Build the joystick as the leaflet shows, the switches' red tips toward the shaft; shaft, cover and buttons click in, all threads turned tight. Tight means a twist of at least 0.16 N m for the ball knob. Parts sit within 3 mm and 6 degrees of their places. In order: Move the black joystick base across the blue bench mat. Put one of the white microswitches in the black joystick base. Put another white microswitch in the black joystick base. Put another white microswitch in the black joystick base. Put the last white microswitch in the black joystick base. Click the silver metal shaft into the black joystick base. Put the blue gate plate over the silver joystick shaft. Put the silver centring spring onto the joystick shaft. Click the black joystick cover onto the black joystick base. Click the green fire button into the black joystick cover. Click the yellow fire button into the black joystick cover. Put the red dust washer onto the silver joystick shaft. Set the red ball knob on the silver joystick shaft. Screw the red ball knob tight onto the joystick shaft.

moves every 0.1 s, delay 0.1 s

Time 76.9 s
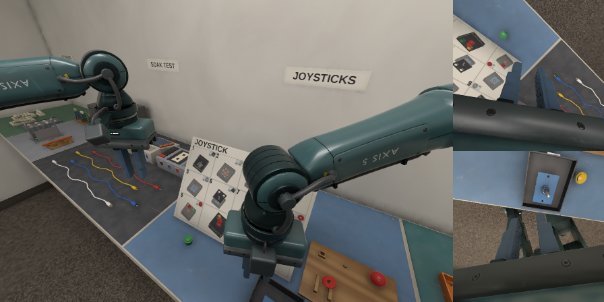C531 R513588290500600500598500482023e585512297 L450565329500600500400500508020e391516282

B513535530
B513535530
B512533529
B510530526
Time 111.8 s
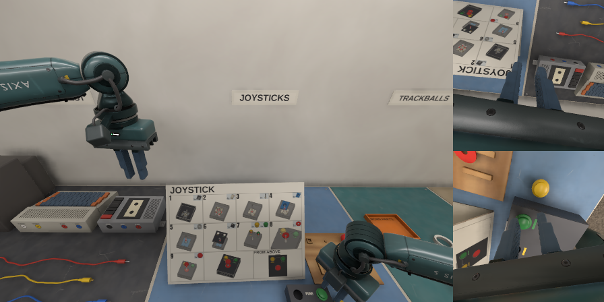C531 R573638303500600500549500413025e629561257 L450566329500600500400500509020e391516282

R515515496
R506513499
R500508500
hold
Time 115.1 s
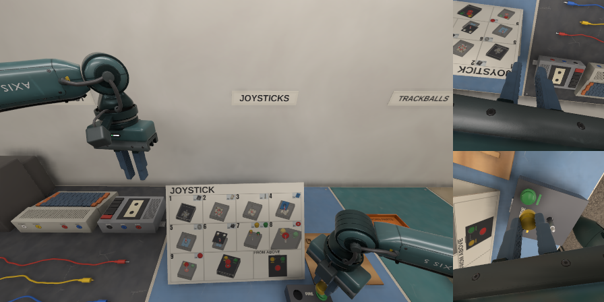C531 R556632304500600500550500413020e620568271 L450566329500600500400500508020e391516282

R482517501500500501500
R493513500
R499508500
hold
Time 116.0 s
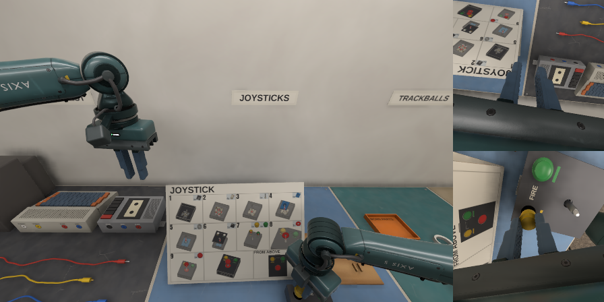C531 R549639305500600500550500413020e617571274 L450566329500600500400500509020e391516282

R500511500
R500510500
R500509500
hold
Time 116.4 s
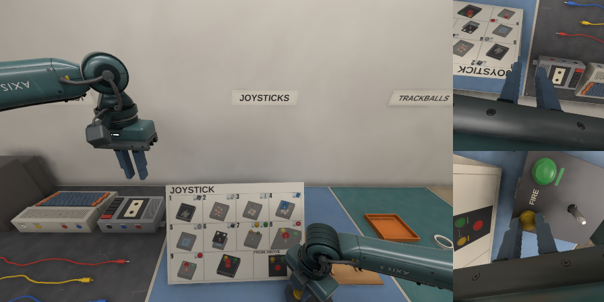C531 R549644305500600500550500413020e616573273 L450566329500600500400500509020e391516282

hold
R500501500
hold
R500502500
R500506500
R500511500
R500515500
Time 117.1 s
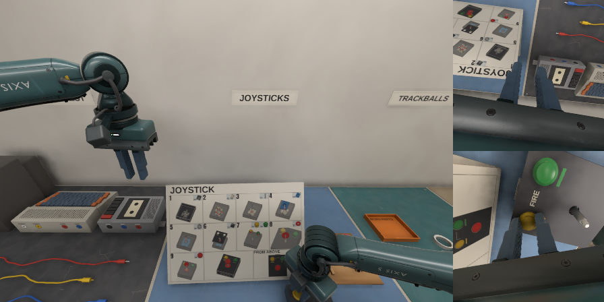C531 R549645306500600500550500413020e616574274 L450566329500600500400500509020e392516282

R500518500
R500518499
hold
R500518499499500500500
hold
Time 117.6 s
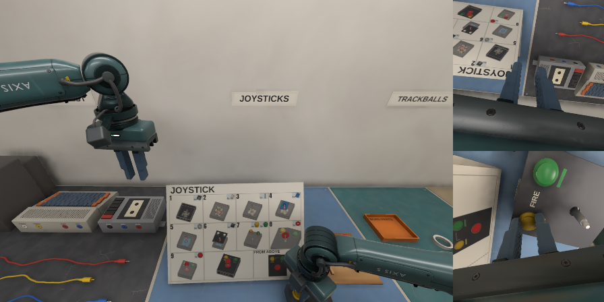C531 R550645306500600501550500413020e616574274 L450566329500600500400500509020e392516283

R500517499
R500512500
R500505500
R500500500
R500495500
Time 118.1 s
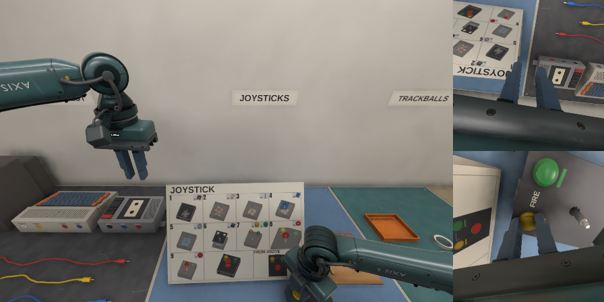C531 R550645305500600500550500413020e616574274 L450566329500600500400500508020e392516282

R500494500
hold
hold
hold
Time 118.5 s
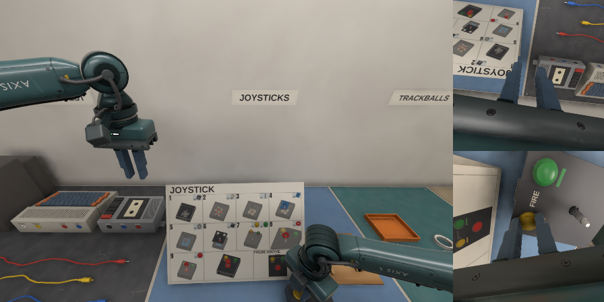C531 R549644305500600500550500413020e616573273 L450566329500600500400500508020e391516282

R499502500
R499504500500500500510
R500503500500500500509
hold
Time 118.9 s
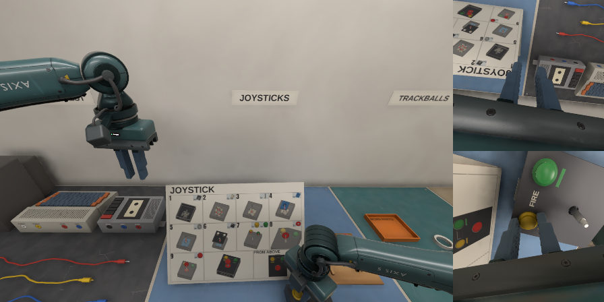C531 R549645305500600500550500413029e616574273 L450566329500600500400500509020e392516282

hold
R500499499
R501490499
R505480499500501500500
R521474496499504499500
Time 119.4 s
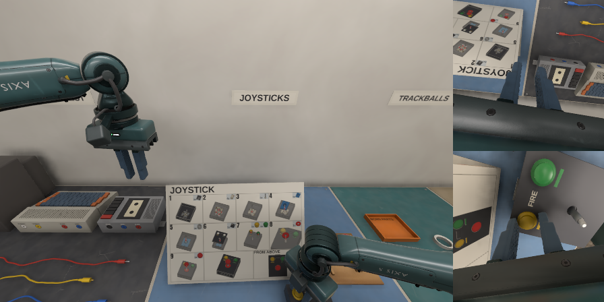C531 R550643305500600500550500413029e616573273 L450566329500600500400500509020e391516282

R539474491498507499515e527471474
R553485488498510499500
R558499491497513500500
R553509509496515499500
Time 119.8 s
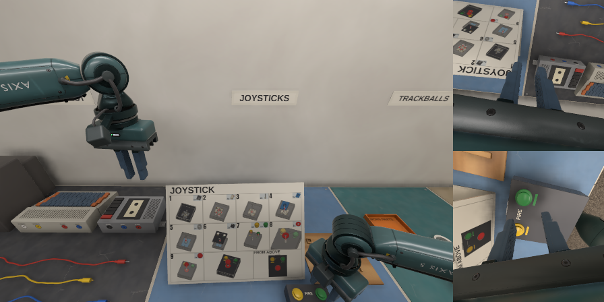C531 R567634301501600498539498408044e628561259 L450566329500600500400500509020e391516282

R541512532496517499500
R520512550496516499500
R501511558497513499500
R492513554498510499500
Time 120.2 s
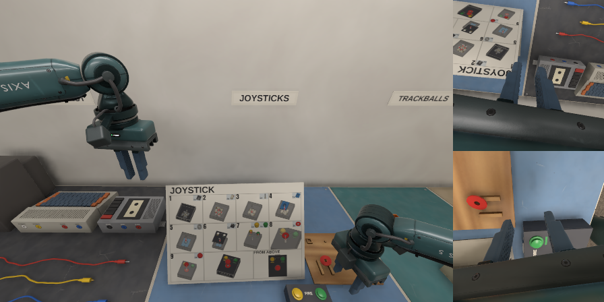C531 R581638316500600492517492402044e624564266 L450566329500600500400500508020e391516282

R492516543499508500500
R495517526500505500500
R498515512
R499510503
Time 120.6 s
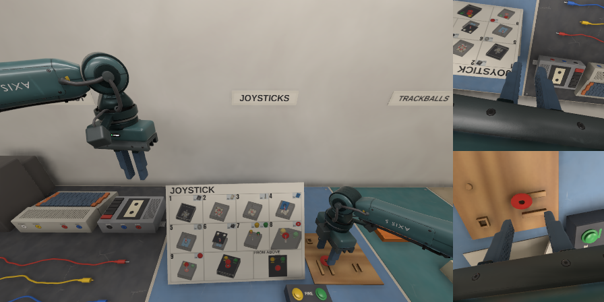C531 R579645331499599489507490401044e617570275 L450566329500600500400500509020e391516282

R499504501500500500500
hold
R500500500
hold
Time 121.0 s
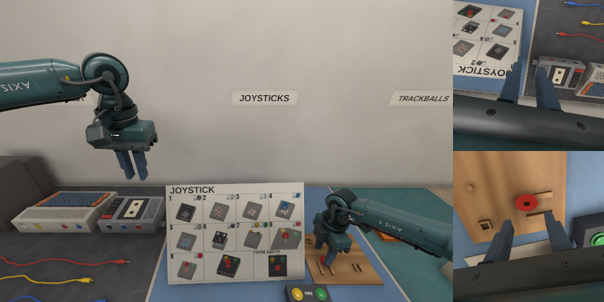C531 R578646331499599490507490401044e616570275 L450566329500600500400500509020e391516282

hold
R504507499499501500500
R507514498
R507515498499501500500
R506512499499500500500e499501501
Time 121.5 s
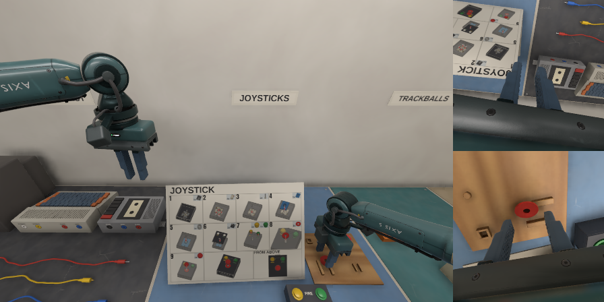C531 R581651331499599488506489401044e616572275 L450566329500600500400500509020e391516282

R504509499e499499502
R502505500
hold
R501500500
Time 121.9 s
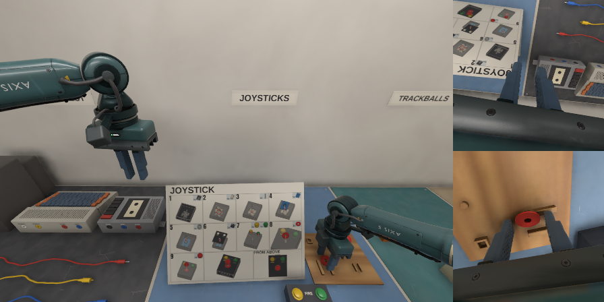C531 R582653331499599488506488401044e615572275 L450566329500600500400500508020e391516282

R501500500500500500487
hold
R500500501
hold
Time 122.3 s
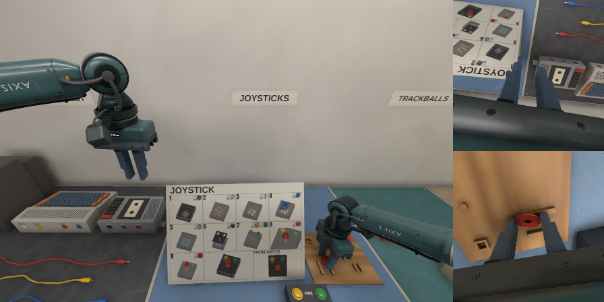C531 R582653331499599488506488401033e616572275 L450566329500600500400500509020e391516282

hold
hold
R499492498500499501500
R497484494500496502500
R495477483501488505500
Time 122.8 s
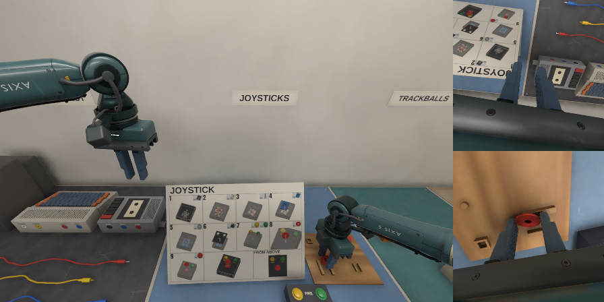C531 R582651330498599488507488401033e617570274 L450566329500600500400500509020e391516282

R492475470501479509500
R489475458499471512500
R484475450498465514500
R477475450496462515500
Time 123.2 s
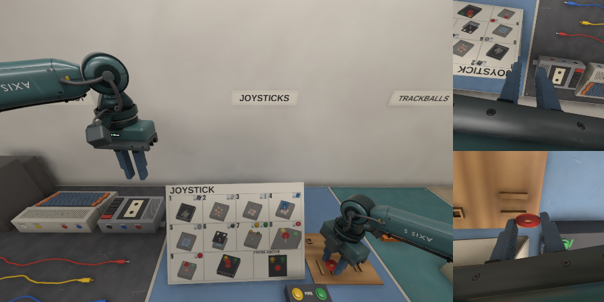C531 R579642319491599487535491407033e624565267 L450566329500600500400500509020e391516282

R470476453493462515500
R466479460491465513500
R466483467491469511500
R471491475492475508500
